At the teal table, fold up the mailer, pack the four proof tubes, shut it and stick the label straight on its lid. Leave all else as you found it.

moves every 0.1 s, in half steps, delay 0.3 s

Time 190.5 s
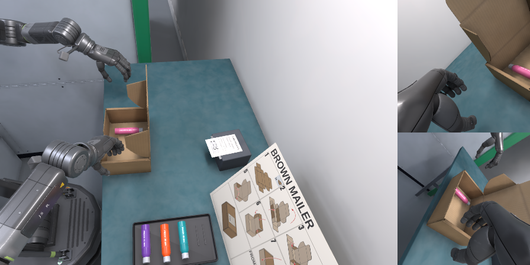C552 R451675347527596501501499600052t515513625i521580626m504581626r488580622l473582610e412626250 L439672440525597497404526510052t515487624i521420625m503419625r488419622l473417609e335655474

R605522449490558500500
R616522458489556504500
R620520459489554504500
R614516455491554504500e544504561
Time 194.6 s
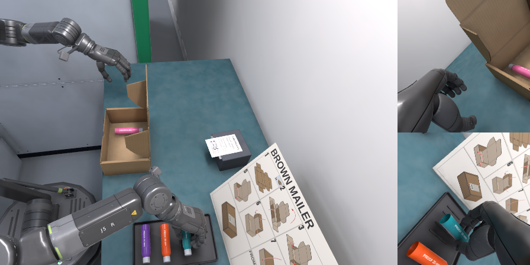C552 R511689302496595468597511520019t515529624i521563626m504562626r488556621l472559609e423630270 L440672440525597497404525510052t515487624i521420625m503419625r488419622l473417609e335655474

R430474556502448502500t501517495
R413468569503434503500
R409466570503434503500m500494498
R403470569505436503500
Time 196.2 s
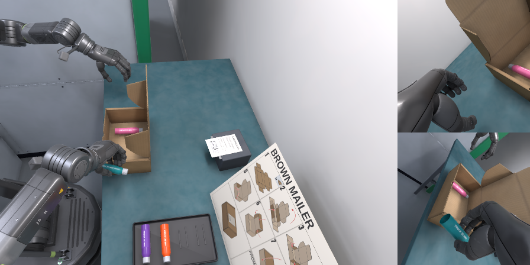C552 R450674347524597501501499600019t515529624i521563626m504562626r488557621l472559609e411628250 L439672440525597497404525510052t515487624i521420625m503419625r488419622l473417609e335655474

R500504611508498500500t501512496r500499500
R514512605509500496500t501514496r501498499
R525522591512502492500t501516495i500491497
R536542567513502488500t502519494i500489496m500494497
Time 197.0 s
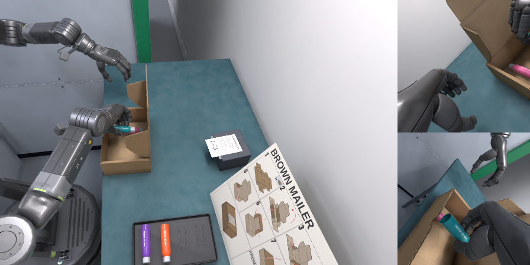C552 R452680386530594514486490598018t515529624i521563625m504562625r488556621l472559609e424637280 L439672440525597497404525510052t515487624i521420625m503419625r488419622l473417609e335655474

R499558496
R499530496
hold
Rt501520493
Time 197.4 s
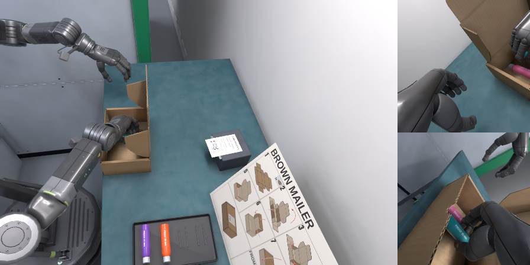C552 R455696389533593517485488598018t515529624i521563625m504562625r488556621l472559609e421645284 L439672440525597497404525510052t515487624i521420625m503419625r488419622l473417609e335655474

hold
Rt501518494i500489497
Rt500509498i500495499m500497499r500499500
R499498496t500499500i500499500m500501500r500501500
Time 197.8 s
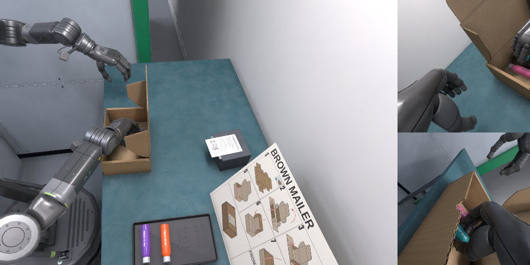C552 R455698388533593517485488598018t515529624i521563625m504562625r488556621l472559609e420647284 L439672440525597497404526510052t515487624i521420625m503419625r488419622l473417609e335655474

Ri500501500l500501500
R499498496t500499500m500502500r500502500l500502500
R499496496t500499500i500502500m500502500r500503500l500503500
R499496494t500497500i500503500m500503500r500504500l500504500
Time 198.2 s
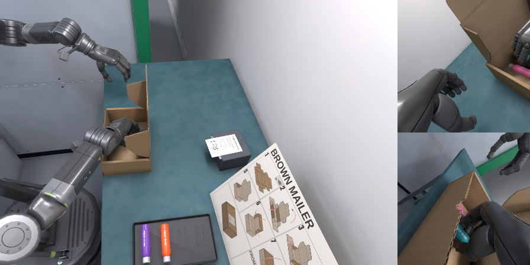C552 R455699388533593517485488598021t515527624i521564626m504563626r488556621l472559609e420647284 L439672440525597497404525510052t515487624i521420625m503419625r488419622l473417609e335655474

R499480494t500492500i500508500m500508500r500512500l500510500
R499456496t500494500r500513500l500510500
R498452498t500497500l500511500e512476492
R497472497r500505500
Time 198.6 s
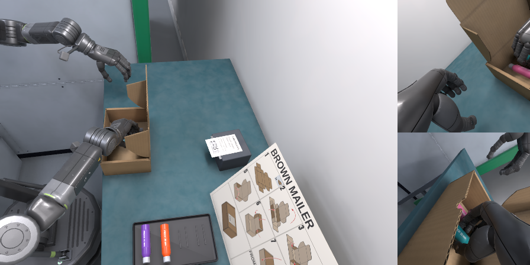C552 R455698388533593517485488598026t515525624i521567626m504566626r488560621l472563609e420647284 L439672440525597497404525510052t515487624i521420625m503419625r488419622l473417609e335655474

hold
hold
hold
R490462492498500502500t500498500i500502500m500502500r500502500l500502500
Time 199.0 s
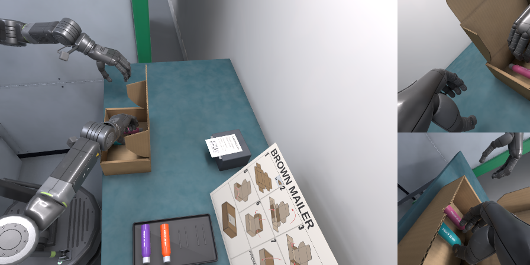C552 R455691387533593517485488598037t515521624i521573626m504573626r488573621l472575609e421643282 L439672440525597497404526510052t515487624i521420625m503419625r488419622l473417609e335655474

R478426481495500505500t500493500i500507500m500508500r500508500l500506500
R465414462492500507500t500493500l500506500
R456434441488500510500l500505500
R465454417488500508500
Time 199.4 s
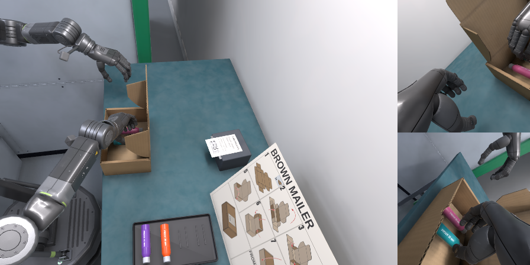C552 R454687386532593516485488598039t515520624i521574626m504574626r488574621l472577609e422642282 L440673440525597497404525510052t515487624i521420625m503419625r488419622l473417609e335655474

R483474402490500506500
R495488390493500505500
R502492390493504505500
R517500393493516505500
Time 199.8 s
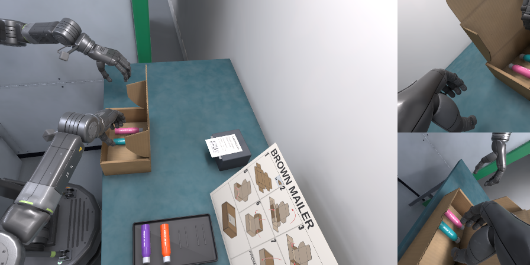C552 R447675373528596509486495599051t515514624i521580626m504581626r488581621l472583609e422635272 L439672440525597497404526510052t515487624i521420625m503419625r488419622l473417609e335655474

R536506403491530502500
R556512414493546503500e473480455
R568516423494558501500
R576518423494564501500
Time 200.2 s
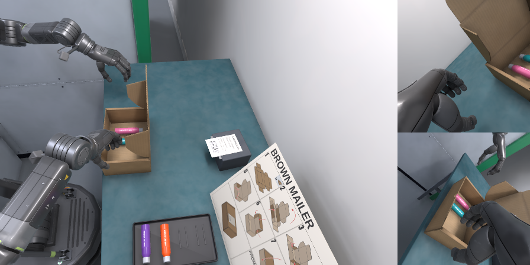C552 R449675351526597503493499600052t515514624i521580626m504581626r488581621l472583609e415630256 L439672440525597497404526510052t515487624i521420625m503419625r488419622l473417609e335655474

R576518425494564501500
R578520423494564501500
R578520423494566501500
R578518425494566501500
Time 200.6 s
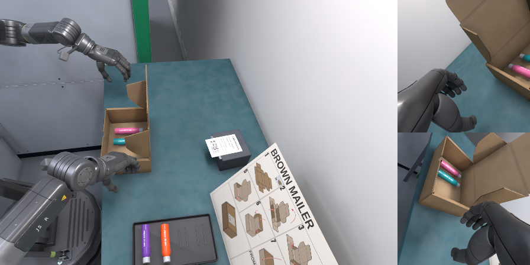C552 R463678335523597489532503595052t515514624i521580626m504581626r488581621l472583609e410627249 L439672440525597497404525510052t515487624i521420625m503419625r488419622l473417609e335655474

R580518425494566499500
R580520425492564498500
R578520425492564500500
R578518423494566501500
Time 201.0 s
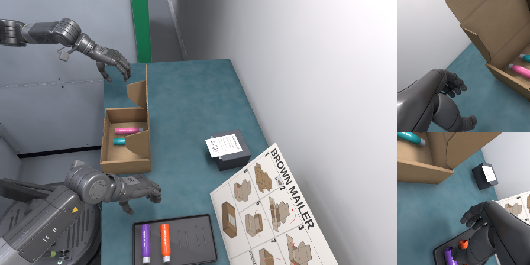C552 R479682319513596476571508570052t515514624i521580626m504581626r488581621l472583609e410629249 L439672440525597497404526510052t515487624i521420625m503419625r488419622l473417609e335655474

R573516428494562499500e530504541
R547510455494538499500
R518502483496514499500
hold
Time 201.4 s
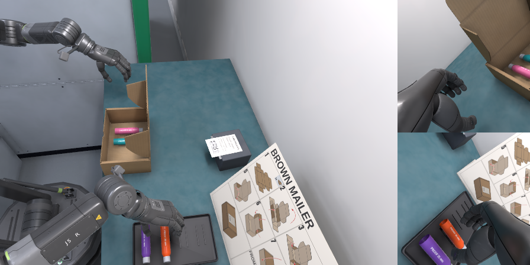C552 R494687303499595469595511530052t515514624i521580626m504581626r488581621l472583609e414631255 L439672440525597497404525510052t515487624i521420625m503419625r488419622l473417609e335655474

hold
hold
hold
hold
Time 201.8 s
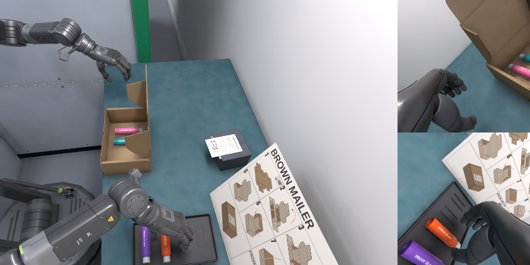C552 R498688299496595468598511519052t515514624i521580626m504581626r488581621l472583609e417631259 L439672440525597497404525510052t515487624i521420625m503419625r488419622l473417609e335655474

R502498502
hold
hold
hold
R496522499t500504500i500497500m500497500r500497500l500497500
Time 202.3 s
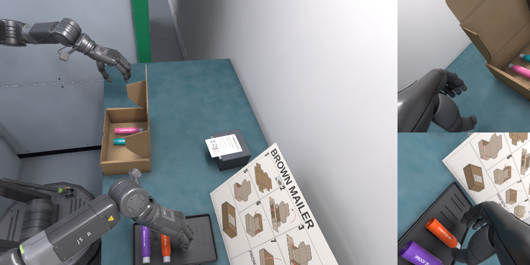C552 R499688299496595468597511519052t515514624i521580626m504581626r488581621l472583609e417631259 L440672440525597497404525510052t515487624i521420625m503419625r488419622l473417609e335655474

R494548501t500510500i500491500m500491500r500492500l500492500
R490562500t500513500i500487500m500487500r500488500l500488500
R492552500t500511500i500486500m500487500r500489500l500488500
R495530497t500510500i500493499m500488499r500489500l500488500
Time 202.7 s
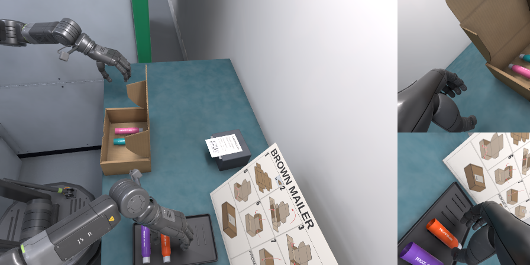C552 R499689299496595468597511520050t515514624i521579626m504580626r488580621l472582609e417632259 L439672440525597497404525510052t515487624i521420625m503419625r488419622l473417609e335655474

R496508499t500498500i500493499m500494499r500496500l500495500
R494506499t500504499i500495499m500499499r500494500l500493500
Rt502518494i500489497m500498498r500495500
Rt503532488i500486495m500494497
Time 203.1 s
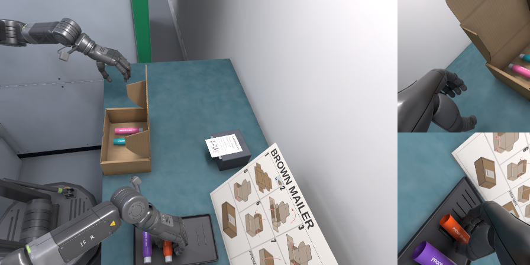C552 R498699299496595468598510519022t515527625i521565625m504564625r488565621l472566609e416636261 L439672440525597497404525510052t515487624i521420625m503419625r488419622l473417609e335655474

Rt504533486i499484494m500492497
Ri499482494m501490497r500496498
Ri499481493r500495498l500499500
Rt503529488
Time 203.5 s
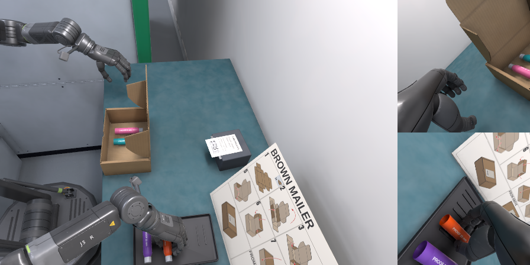C552 R498699299497595468598510519018t515530623i521563625m504563624r488561622l472561609e416636261 L439672440525597497404526510052t515487624i521420625m503419625r488419622l473417609e335655474

R498498498t502527490i500482494r500498500
R498484498t502525491i500483495m500491497
R502462498t501522492i499485495m500492497
R504438499t501515495i499489496m500494497r500499500
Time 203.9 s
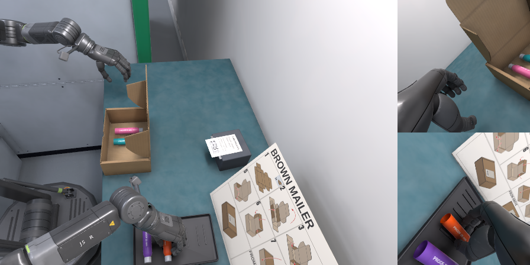C552 R498699299497595468598510520017t516530623i521563625m505563625r487558620l472560609e416636261 L439672440525597497404526510052t515487624i521420625m503419625r488419622l473417609e335655474

R504442501t500511497i499491497m500495498
R500468500t500510497r501500500
Rt500512497
Rt501514496
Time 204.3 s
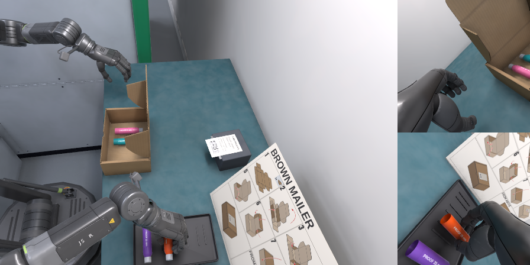C552 R499691299496595468598511519018t515529624i521563626m504563625r487558621l472560609e416634260 L440672440525597497404525510052t515487624i521420625m503419625r488419622l473417609e335655474

Rt501515496i499491497
R493496505500496500500t501517496i499489497m500494498l500498500
R467488530502476498500m500493498
R438480558504454499500t501517495e478488462
R421476573506440499500e475484458
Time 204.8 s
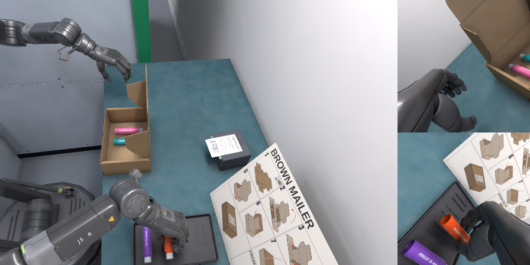C552 R499689299496595468597511519019t515528624i521562626m504563625r488558621l472560609e417632259 L440672440525597497404525510052t515487624i521420625m503419625r488419622l473417609e335655474

R418474576506436499500
R418476574506438499500t501518495i500488496r499499500
R420476575506438499500t501518494m500493497
R420478575506436501500t501517495
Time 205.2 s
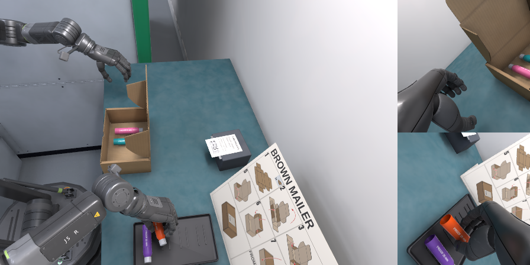C552 R489686309505595470589509545019t515529624i521562626m504563626r488558621l472558609e413630254 L439672440525597497404526510052t515487624i521420625m503419625r488419622l473417609e335655474

R420478575506436501500i499489496m500494497r500499500
R418476574506436501500
R420474575506436499500t501516496i499490497
R423474573506436499500t501516495i499489497r500499500
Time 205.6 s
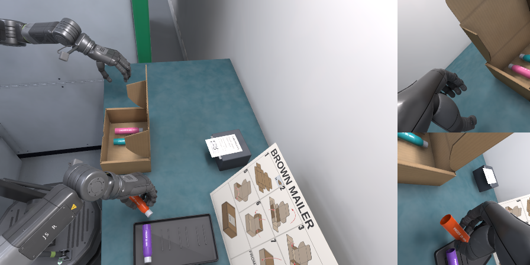C552 R474681324517596479561506579018t515529624i522562626m504562625r487558621l472558609e410629249 L439672440525597497404525510052t515487624i521420625m503419625r488419622l473417609e335655474

R422476575506438499500t501517495
R429480579506442501500e527498528
R443484582504452501500
R470490590502468498500
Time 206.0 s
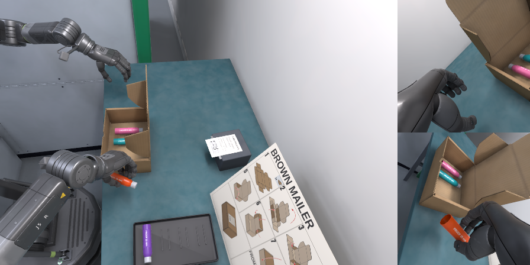C552 R458677340525596491522503598019t515528624i521562626m504562625r487557621l472558609e411628249 L439672440525597497404525510052t515487624i521420625m503419625r488419622l473417609e335655474

R493500597500484498500t500513496i500491497m501495498
R521516593499494494500t500510497i500492497m501496498
R535530581498498489500
R542548560499500487500t501514496m500495498
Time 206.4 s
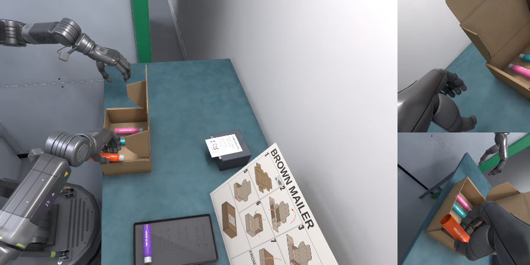C552 R447674357526596503488501599019t515529624i521562626m504562625r487557621l472558609e417629258 L439672440525597497404525510052t515487624i521420625m503419625r488419622l473417609e335655474

R540562540499500487500t501519494i499490497m500494498r500499500
R527576516t502523493i499488497r501498499
R512578503t502523493i499487496m500493497
R503570495m500492497
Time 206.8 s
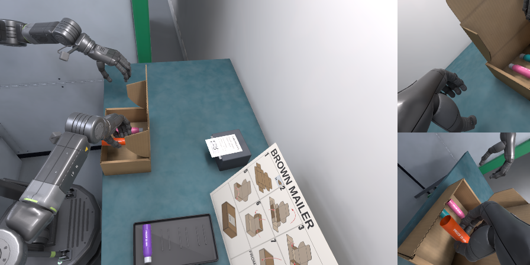C552 R453679374531595502485503599019t515527624i521561625m504562625r487557621l472558609e424634274 L439672440525597497404525510052t515487624i521420625m503419625r488419622l473417609e335655474

R499552496t500514497i500489497m500494498r500499500
R498528498t500512497i500490497e496508501
R498510498t500512497i500491497m501495498r499500500e500498500
Rt500511497i500493498m500496498
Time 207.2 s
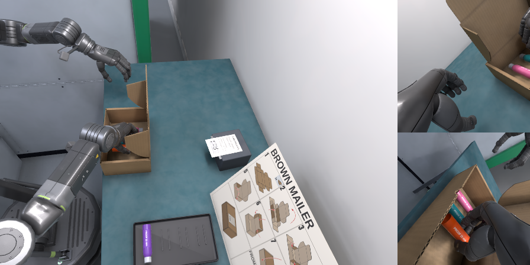C552 R457695376534594502485504599018t515529624i520562626m504562625r488557621l472558609e422640279 L439672440525597497404525510052t515487624i521420625m503419625r488419622l473417609e335655474

Rt500510497i500494498
Rt500509498m500497499
Rt500511498
Rt501513497r501499500
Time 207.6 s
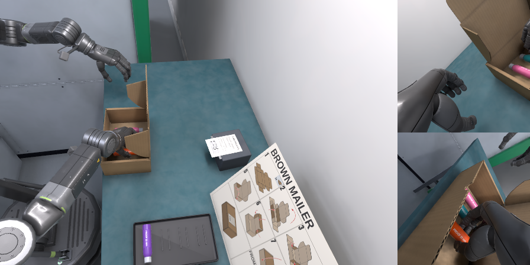C552 R457699376535594502485504599019t515528625i521561626m504562625r487557621l472558609e422641279 L439672440525597497404526510052t515487624i521420625m503419625r488419622l473417609e335655474

R497498495i499493498m500496498
Ri499493498
Rt501512497
hold
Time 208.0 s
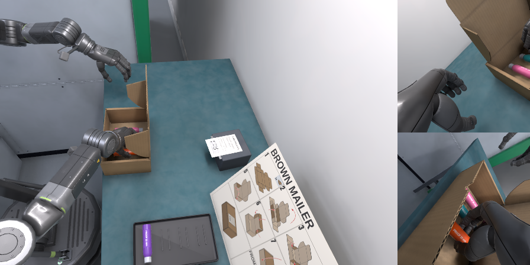C552 R457699376535594502485504599020t515527625i521562626m504562625r487557621l472558609e421641279 L439672440525597497404525510052t515487624i521420625m503419625r488419622l473417609e335655474

hold
Rt500506499i500497499m500498499
R498496498t499500500i501500500m500500501
R499496496t500499500i500501500m500501500r500501500l500501500
Rt500499500i500502500m500502500r500502500l500502500
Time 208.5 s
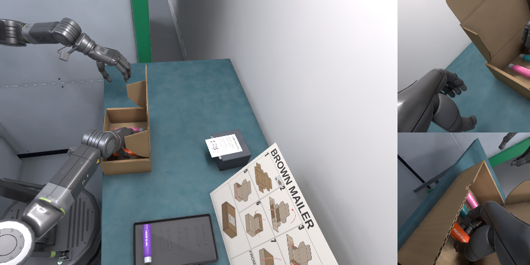C552 R457699376535594502485504599019t515527625i521562626m504562625r488557621l472558609e421641279 L439672440525597497404525510052t515487624i521420625m503419625r488419622l473417609e335655474

R499498496t500498500i499502500m500502500r500503500l500503500
R499494496t500498500i500503500m500503500r500504500l500504500
R498472498t500493500i500509500m500508500r500509500l499511500
R498450502t500496500r500509500l498514500
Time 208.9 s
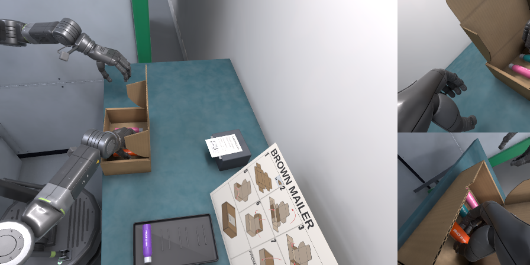C552 R457698375535594502485504599023t515525625i521563626m504563625r488557621l472559609e421641278 L439672440525597497404525510052t515487624i521420625m503419625r488419622l473417609e335655474

R498458502m500506500r500510500l500510500
R498482500r500508500l502506500
hold
hold
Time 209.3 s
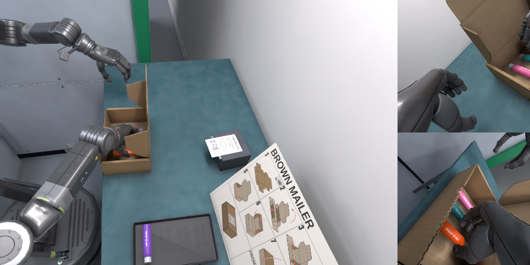C552 R457694375535594502485503599035t515520625i521571626m504571625r488566621l471569609e422639278 L439672440525597497404525510052t515487624i521420625m503419625r488419622l473417609e335655474

hold
R489460494l500501500
R477426485501500504500t500495500i500506500m501506500r500506500l500506500
R463414461502500509500t500493500i500507500m501507500r500507500l500508500
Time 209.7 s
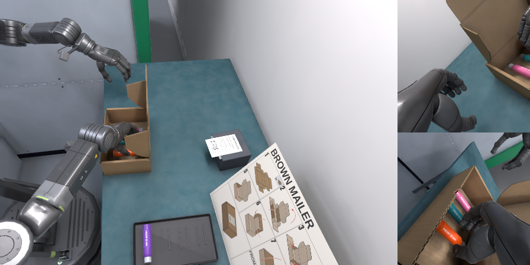C552 R457692376535594502485504599038t515520625i521573626m503573625r488574621l473575609e423638278 L439672440525597497404525510052t515487624i521420625m503419625r488419622l473417609e335655474

R455434435501502513500m500506500
R464454412502502511500
R477472399502504509500
R498490397501516506500
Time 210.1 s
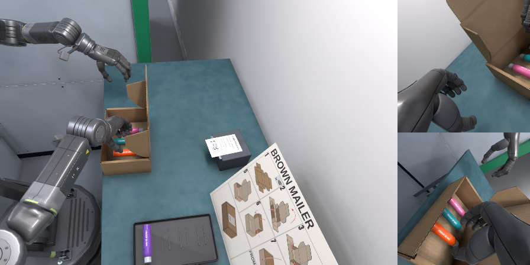C552 R452679371531595503485502599048t514515625i521579626m504579625r488579621l473582610e423634273 L439672440525597497404526510052t515487624i521420625m503419625r488419622l473417609e335655474

R517500403499532506500
R538510412497548503500
R549516419495558503500
R556520424494564501500e479492473
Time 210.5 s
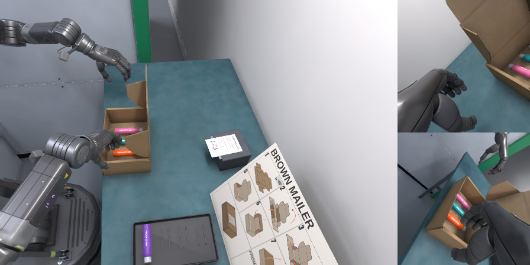C552 R449674351527596501493500600051t514514625i521580626m504580625r488581621l473583609e415629256 L439672440525597497404526510052t515487624i521420625m503419625r488419622l473417609e335655474

R558520423494566501500
R558518423494566501500
R558518421494566501500
R556520422494566501500
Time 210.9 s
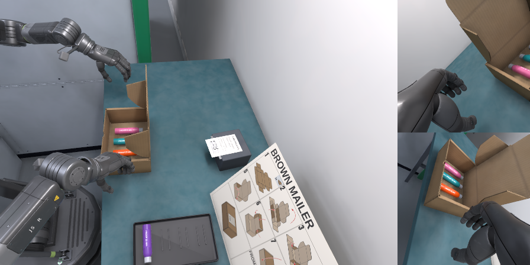C552 R459678335522597488533504594051t514514625i521580626m504580625r488581621l473583609e409627247 L439672440525597497404525510052t515487624i521420625m503419625r488419622l473417609e335655474

R558520423494566501500
R558520423494566501500
R558520423492564500500
R558520423492564500500
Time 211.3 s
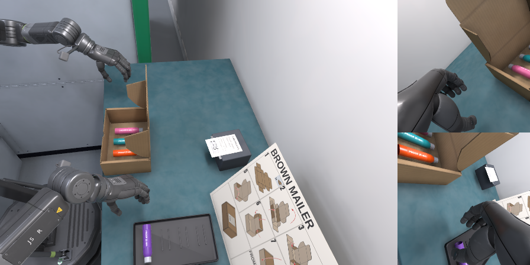C552 R469682320514596478567507573051t514514625i521580626m504580625r488581621l473583609e407628245 L439672440525597497404526510052t515487624i521420625m503419625r488419622l473417609e335655474

R555518426494562499500
R535510452496540499500
hold
R500496500498502500500
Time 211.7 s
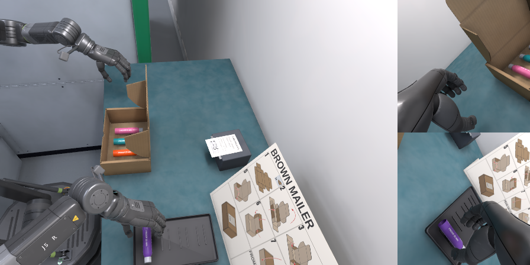C552 R482687302499595469595511530051t514514625i521580626m504580625r488581621l473583609e408630248 L439672440525597497404526510052t515487624i521420625m503419625r488419622l473417609e335655474

hold
hold
R498524502500502500500t501508500i500494500m500494500r500495500l500496500
R498548502500506500500t501514500i500488500m500488500r500489500l500490500e502514511
